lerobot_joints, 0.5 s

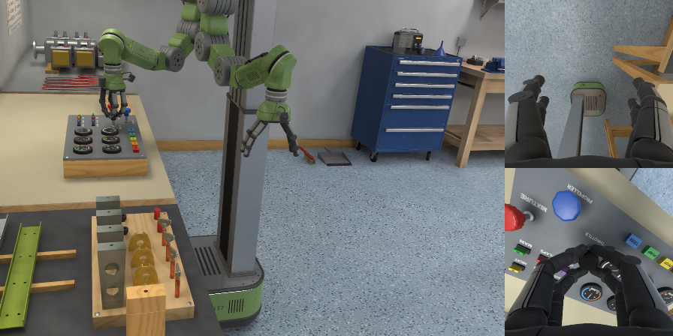R joints -41 2 43 68 121 146 40, 417 96 118, 0 0 -100, -53 85 0, 3, tips 19 -9 146, 18 10 146, -18 8 145, -18 -9 146. L joints 100 -7 68 52 60 -148 139, 5 633 168, 0 0 -100, 100 -3 0, 126, tips 18 74 147, 18 -74 147, -18 -74 147, -18 74 147. Torso joints 826. Base. Camera 486 1888 647, -30 -88 -37, -95 29 9
{"right_j1.pos": -41.0, "right_j2.pos": 1.6, "right_j3.pos": 42.5, "right_j4.pos": 68.1, "right_j5.pos": 121.1, "right_j6.pos": 146.3, "right_j7.pos": 40.0, "right_grip.pos": 3, "right_thumb_x.pos": 19.0, "right_thumb_y.pos": -9.4, "right_thumb_z.pos": 146.0, "right_index_x.pos": 18.4, "right_index_y.pos": 9.8, "right_index_z.pos": 146.1, "right_middle_x.pos": -18.4, "right_middle_y.pos": 8.2, "right_middle_z.pos": 145.4, "right_ring_x.pos": -18.4, "right_ring_y.pos": -8.6, "right_ring_z.pos": 145.8, "left_j1.pos": 100.2, "left_j2.pos": -6.9, "left_j3.pos": 68.0, "left_j4.pos": 51.8, "left_j5.pos": 60.5, "left_j6.pos": -148.1, "left_j7.pos": 138.7, "left_grip.pos": 100, "left_thumb_x.pos": 18.4, "left_thumb_y.pos": 74.0, "left_thumb_z.pos": 146.6, "left_index_x.pos": 18.4, "left_index_y.pos": -74.1, "left_index_z.pos": 146.5, "left_middle_x.pos": -18.4, "left_middle_y.pos": -74.1, "left_middle_z.pos": 146.5, "left_ring_x.pos": -18.4, "left_ring_y.pos": 74.1, "left_ring_z.pos": 146.5, "t1.pos": 826.1, "forward.pos": 0.0, "left.pos": 0.0, "turn_left.pos": 0.0}

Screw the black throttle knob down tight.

{"right_j1.pos": -40.8, "right_j2.pos": 7.0, "right_j3.pos": 30.6, "right_j4.pos": 77.5, "right_j5.pos": 115.1, "right_j6.pos": 153.9, "right_j7.pos": 95.8, "right_grip.pos": 0, "right_thumb_x.pos": 18.0, "right_thumb_y.pos": 1.6, "right_thumb_z.pos": 142.0, "right_index_x.pos": 18.4, "right_index_y.pos": -7.0, "right_index_z.pos": 138.2, "right_middle_x.pos": -18.4, "right_middle_y.pos": -6.6, "right_middle_z.pos": 138.5, "right_ring_x.pos": -18.4, "right_ring_y.pos": 6.3, "right_ring_z.pos": 138.8, "left_j1.pos": 100.2, "left_j2.pos": -6.9, "left_j3.pos": 68.0, "left_j4.pos": 51.8, "left_j5.pos": 60.5, "left_j6.pos": -148.1, "left_j7.pos": 138.6, "left_grip.pos": 100, "left_thumb_x.pos": 18.4, "left_thumb_y.pos": 74.0, "left_thumb_z.pos": 146.6, "left_index_x.pos": 18.4, "left_index_y.pos": -74.1, "left_index_z.pos": 146.5, "left_middle_x.pos": -18.4, "left_middle_y.pos": -74.1, "left_middle_z.pos": 146.5, "left_ring_x.pos": -18.4, "left_ring_y.pos": 74.1, "left_ring_z.pos": 146.5, "t1.pos": 826.2, "forward.pos": -0.1, "left.pos": -0.2, "turn_left.pos": 0.0}
